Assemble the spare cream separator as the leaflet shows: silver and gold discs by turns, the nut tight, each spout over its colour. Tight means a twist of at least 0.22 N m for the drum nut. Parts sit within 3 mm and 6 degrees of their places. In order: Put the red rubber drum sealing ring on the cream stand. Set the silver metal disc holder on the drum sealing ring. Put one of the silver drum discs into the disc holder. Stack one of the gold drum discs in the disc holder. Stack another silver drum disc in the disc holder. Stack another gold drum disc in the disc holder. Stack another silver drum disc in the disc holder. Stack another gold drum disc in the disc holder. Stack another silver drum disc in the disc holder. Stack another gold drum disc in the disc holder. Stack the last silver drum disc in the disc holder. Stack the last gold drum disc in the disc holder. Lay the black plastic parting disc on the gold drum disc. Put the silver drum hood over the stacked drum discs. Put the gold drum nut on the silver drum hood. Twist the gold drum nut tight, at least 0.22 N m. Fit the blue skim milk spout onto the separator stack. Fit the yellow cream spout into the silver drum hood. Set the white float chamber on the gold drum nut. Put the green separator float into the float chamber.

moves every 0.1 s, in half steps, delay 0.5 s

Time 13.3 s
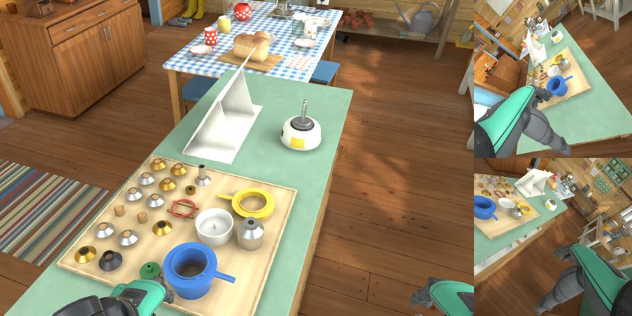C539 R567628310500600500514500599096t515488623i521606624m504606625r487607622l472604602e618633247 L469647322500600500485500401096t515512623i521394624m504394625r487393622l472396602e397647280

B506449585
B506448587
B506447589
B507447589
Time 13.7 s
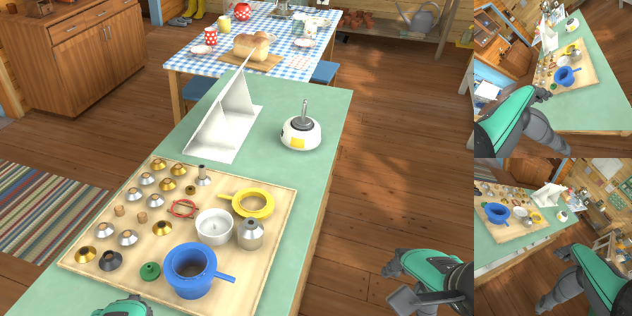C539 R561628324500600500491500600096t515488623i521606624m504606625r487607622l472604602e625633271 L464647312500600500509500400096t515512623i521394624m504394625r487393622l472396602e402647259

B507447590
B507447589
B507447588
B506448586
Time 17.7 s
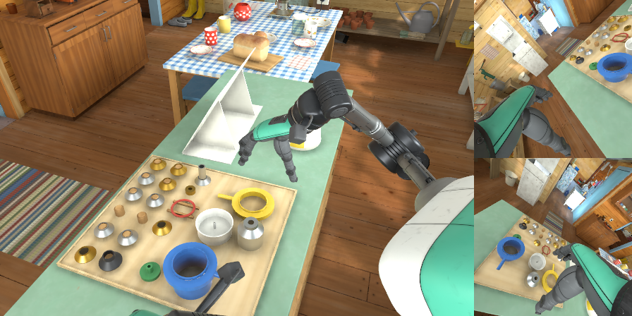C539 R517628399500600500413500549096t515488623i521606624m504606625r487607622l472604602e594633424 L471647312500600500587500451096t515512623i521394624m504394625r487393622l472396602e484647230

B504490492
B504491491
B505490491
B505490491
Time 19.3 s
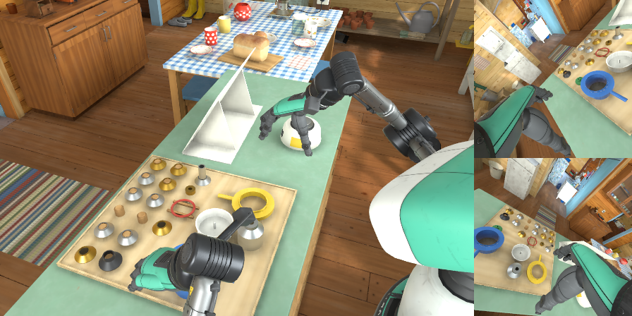C539 R528628421500600500417500556096t515488623i521606624m504606625r487607622l472604602e607633439 L475647339500600500582500443096t515512623i521394624m504394625r487393622l472396602e480647256

B503495495
B502495496
B502496497
B501497498
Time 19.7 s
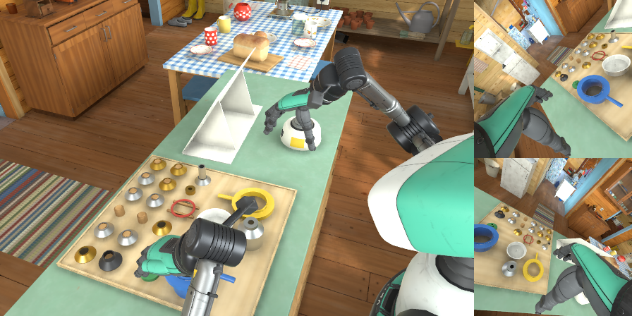C539 R531628427500600500419500558096t515488623i521606624m504606625r487607622l472604602e611633443 L476647346500600500581500441096t515512623i521394624m504394625r487393622l472396602e479647262

B501498498
hold
hold
hold
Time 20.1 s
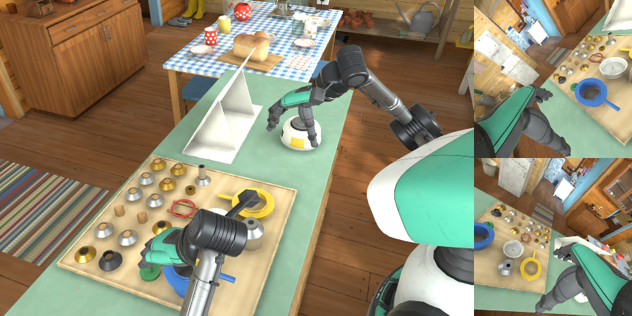C539 R533629430500600500419500559096t515488623i521606624m504606625r487607622l472604602e613633445 L477647350500600500580500440096t515512623i521394624m504394625r487393622l472396602e479647266

hold
hold
hold
hold
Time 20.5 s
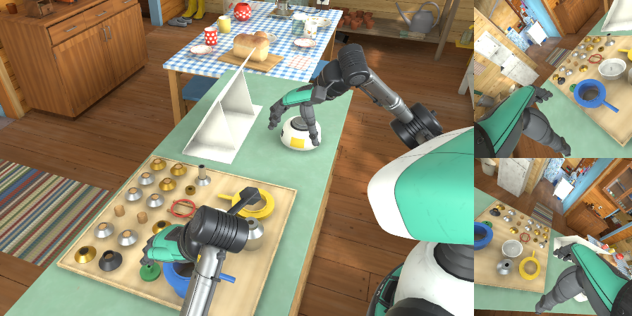C539 R534629431500600500420500560096t515488623i521606624m504606625r487607622l472604602e614633446 L477647351500600500580500440096t515512623i521394624m504394625r487393622l472396602e479647268

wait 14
B500496498
B499486493
B498473486
B498461480
B498452475
B497447472
B496446472
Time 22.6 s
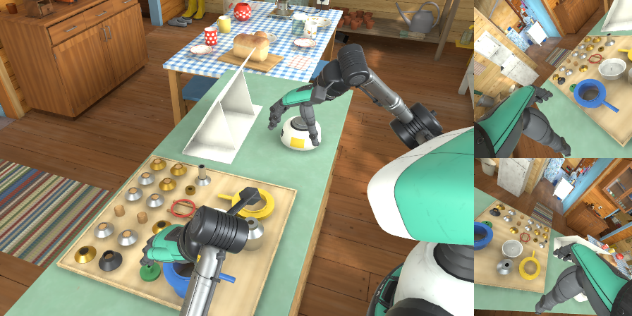C539 R534628431500600500420500560096t515488623i521606624m504606625r487607622l472604602e614633446 L477647351500600500580500440096t515512623i521394624m504394625r487393622l472396602e479647269

B496448473
B497454476
B498464481
B499476487
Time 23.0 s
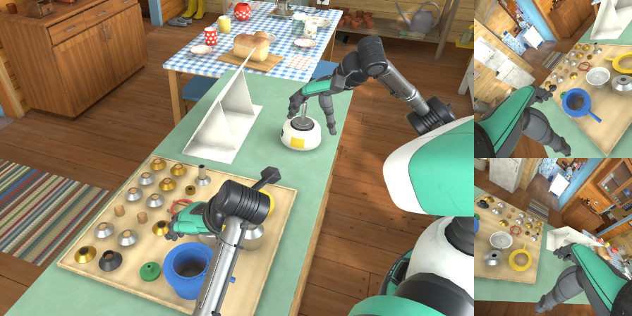C539 R549628445500600500423500564096t515488623i521606624m504606625r487607622l472604602e630633456 L488647368500600500577500436096t515512623i521394624m504394625r487393622l472396602e486647285

B500488493
B505490491
B512481479
B520466465
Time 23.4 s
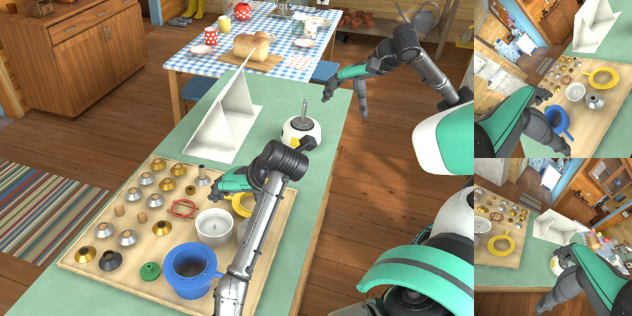C539 R573629465500600500428500570096t515488623i521606624m504606625r487607622l472604602e654633468 L507647392500600500571500430096t515512623i521394624m504394625r487393622l472396602e497647310

B526456455
B528452450
B527455452
B522463460
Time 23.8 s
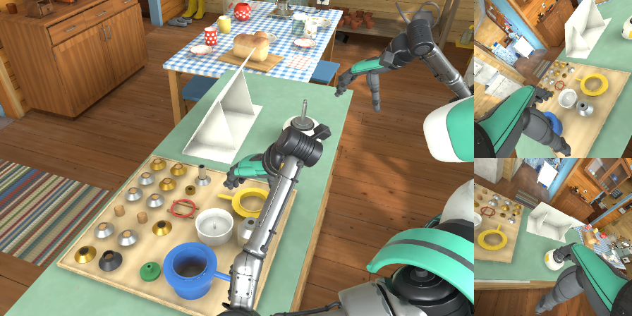C539 R581628470500600500430500572096t515488623i521606624m504606625r487607622l472604602e663633473 L513647400500600500569501428096t515512623i521394624m504394625r487393622l472396602e501647319

B515476473
B507488487
B508492490
B515485481
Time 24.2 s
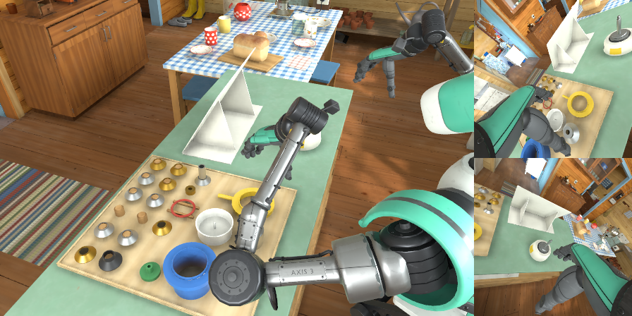C539 R601629494500600500439500579096t515488623i521606624m504606625r487607622l472604602e682633485 L525647433500600500560500420096t515512623i521394624m504394625r487393622l472396602e503647351

B524476469
B530468461
B533464456
B533464455
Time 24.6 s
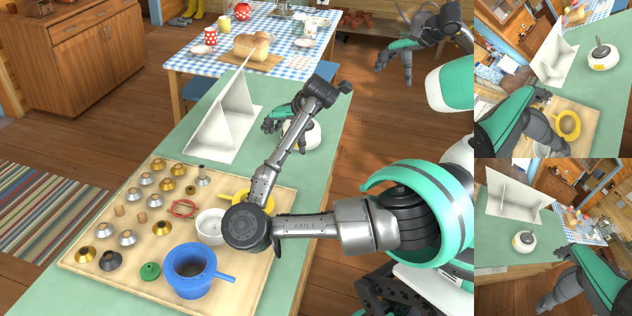C539 R617629507500600500446500584096t515488623i521606624m504606625r487607622l472604602e696633492 L535647452499600500553500415096t515512623i521394624m504394625r487393622l472396602e507647373

B530468459
B524475467
B516484479
hold
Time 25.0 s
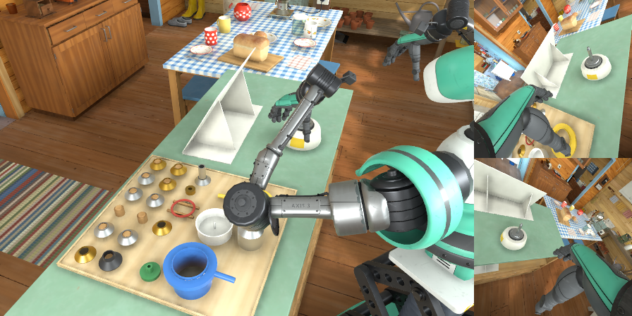C539 R628628519500600501453500588096t515488623i521606624m504606625r487607622l472604602e707633498 L543647470500600501547501412096t515512623i521394624m504394625r487393622l472396602e509647395

hold
hold
hold
hold
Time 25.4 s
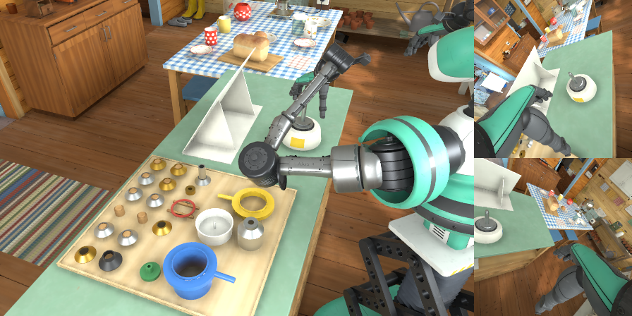C539 R650629536500600500463500593096t515488623i521606624m504606625r487607622l472604602e725633506 L559647498500600500536500407096t515512623i521394624m504394625r487393622l472396602e516647426

hold
R500508502e504502500 L500508502e502512504
R498522500e508512499 L498524498e505536512
R498542500498500500500e510528503 L498542500498500500500e505560518
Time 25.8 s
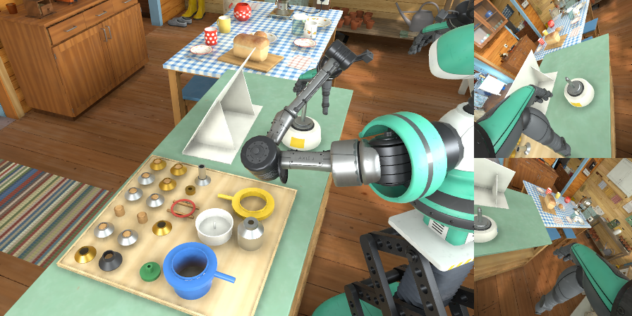C539 R652628537500600500465500594096t515488623i521606624m504606625r487607622l472604602e727633507 L561647501500600500535500406096t515512623i521394624m504394625r487393622l472396602e518647430

R498554502e510538503 L500554504e503570518
R500552504e508540505 L500552504e501566518
R500546500e505542510 L500544500e497558516
R502536496e499542512 L500536496e493546516
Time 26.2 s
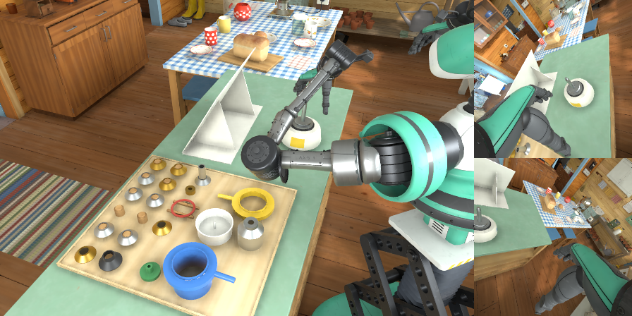C539 R652629538500600500465500594096t515488623i521606624m504606625r487607622l472604602e728633507 L561647502500600500535500406096t515512623i521394624m504394625r487393622l472396602e518648430

R502522496502500500500e495536516 L500522496502500500500e489534521
R502506496e495518512 L502506496
hold
L502492500
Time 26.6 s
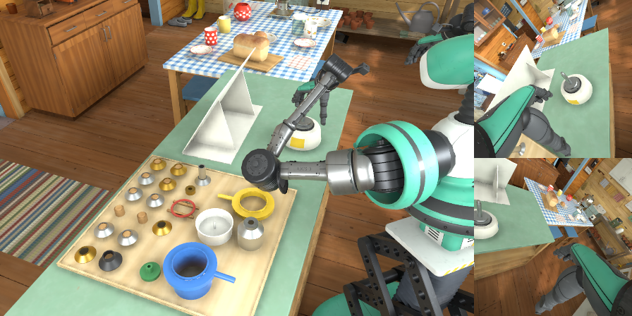C539 R652639539500600499465501594096t515488623i521606624m504606625r487607622l472604602e730640507 L561658502500600499535499406096t515512623i521394624m504394625r487393622l472396602e518661433

hold
hold
Le495494492
Le485470479
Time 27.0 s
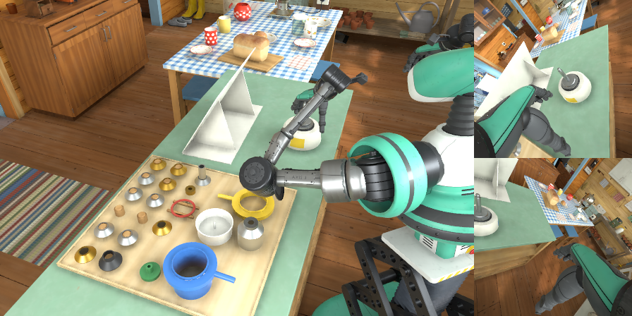C539 R652645538500600500465500594096t515488623i521606624m504606625r487607622l472604602e729648510 L561664501500600500535500406096t515512623i521394624m504394625r487393622l472396602e517669437

Le474448466
Le473438462
L500500498e477440461
Le484442465
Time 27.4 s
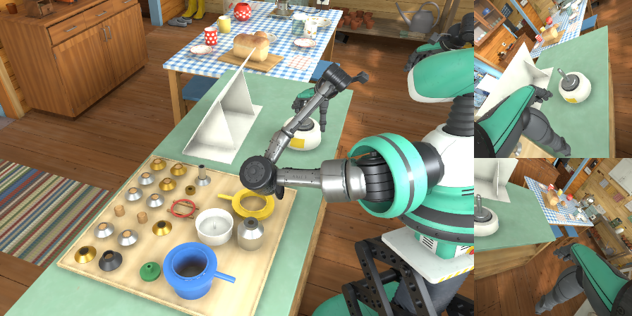C539 R652644538500600500465500594096t515488623i521606624m504606625r487607622l472604602e729647510 L561662501500600500535500406096t515512623i521394624m504394625r487393622l472396602e517668437

Le488446467
Le490450469
Le494452472
Le496456476
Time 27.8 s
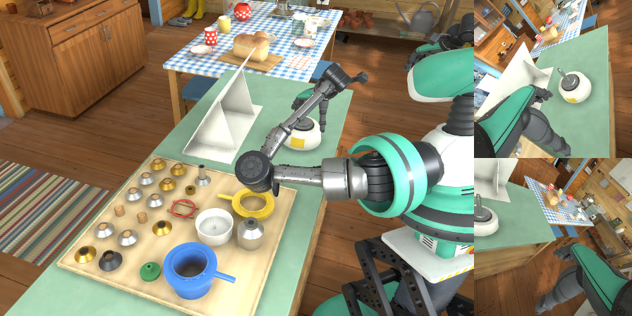C539 R652644538500600500465500594096t515488623i521606624m504606625r487607622l472604602e729647510 L561663501499600500535500406096t515512623i521394624m504394625r487393622l472396602e513659432

Le499458478
hold
hold
hold
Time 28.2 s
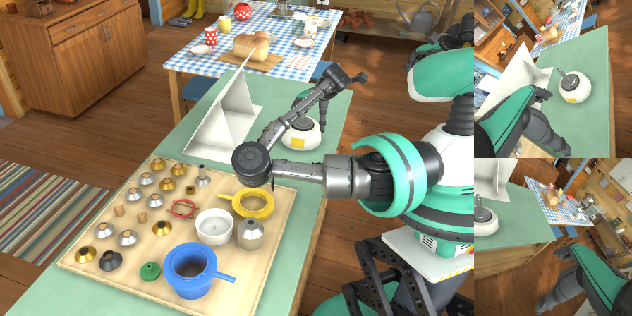C539 R652644538500600500465500594096t515488623i521606624m504606625r487607622l472604602e729647510 L561663501500600500535500406096t515512623i521394624m504394625r487393622l472396602e510648426

hold
hold
Lr500502501
Li501500500m501500500r500525500l501510505
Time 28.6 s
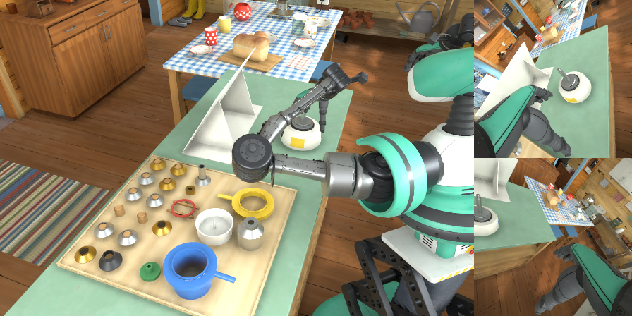C539 R652644538500600500465500594096t515488623i521606624m504606625r487607622l472604602e729647510 L561663501500600500535500406096t515512623i521394624m504394625r487393622l472396602e510640422

Li502500500m502500500r501555484l504540505
Li502500500r502559458l507562483
Lr502538446l506552457
Lr502513462l503524456
Ll500502474
Lr500500496l500500493
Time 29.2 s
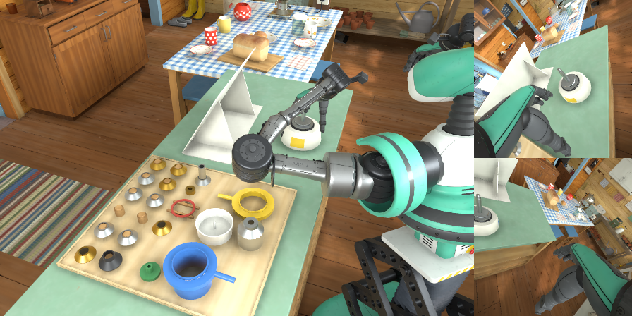C539 R652644538500600500465500594096t515488623i521606624m504606625r487607622l472604602e729647510 L561663501500600500535500406096t515512623i522395624m505394625r487409623l472402605e510640422

R498500500500500502500 L496498498t500497501i501503501m500503500l500499496
R486508507496496506500e504502498 L483490491t500496501i500505501m500502500
R473518514493494512500e506502496 L465484480t500490503i500508502m500505501r500499498l501500497
R458530525489490521500e506512496 L436484466t500497501i500501501m500503500r501500500l501500499
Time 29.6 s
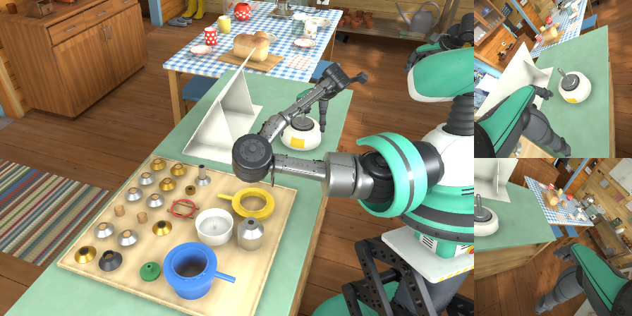C539 R652644538500600500465500594096t515488623i521606624m504606625r487607622l472604602e729647510 L561663501500600500535500406096t515512623i523394624m506394625r490460568l479462566e510640422

R446536530486488525500 L415490455500502500500t500501500i500498500m500501500r500500501
R440542534484486527500 L402506448r500500501
R438544536484484529500e486544505 L400518448500502500500
R438548536484484531500e482548505 L402530446500502500500
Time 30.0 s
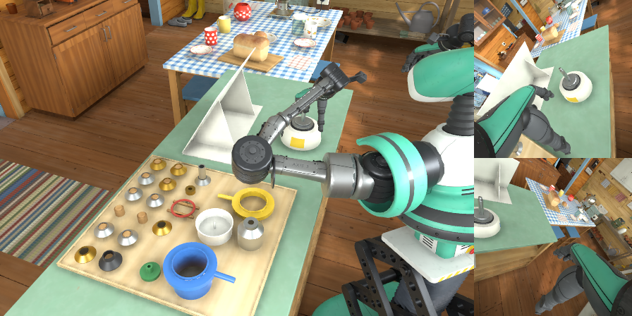C539 R651645538498600499464500593096t515488623i521606624m504606625r487607622l472604602e730647510 L560662500500600500535500406096t515510624i524397625m506396625r490460566l478461560e510640420

R440548536484486531500 L404534448500502500500
R438548536484486529500 L404538448500502500500
R438546536484486529500 L402536448500502500500e541508423
R436548536484486529500 L402536448500502500500e538512437
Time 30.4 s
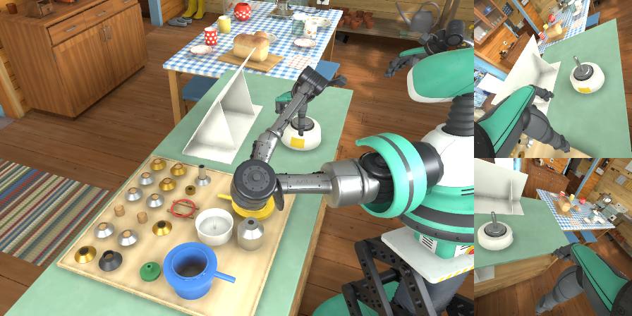C539 R638653545481597487454503589096t515488623i521606624m504606625r487607622l472604602e729651510 L541661491500600500534500406095t515508624i524398625m506398626r490460566l479461559e510642401

R438548536484486529500 L402536448
R436550538484486529500 L402538448
R438546538484486529500 L402536448500502502500
R442544534486488527500 L404538448
